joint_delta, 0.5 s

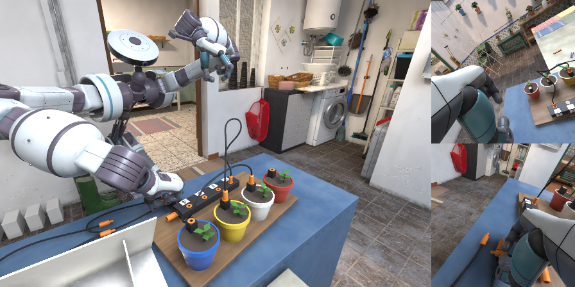R joints -32 119 54 83 144 -66 -60, 733 -384 11, -25 9 -96, 37 93 -1, 0, tips 24 44 133, 27 69 135, 9 54 84. L joints 154 26 -83 106 72 -93 79, 718 -58 359, 18 0 -98, -98 0 -18, 16, tips 24 -32 133, 26 -84 136, 9 -54 93. Torso joints 283. Base. Camera 1166 -744 455, -51 76 -39, 83 56 0

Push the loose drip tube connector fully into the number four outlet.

R534487501525478508516501t501509496i502491495m500501495 L500500500501500500501501t500500500i499500499m500500500 B500500500
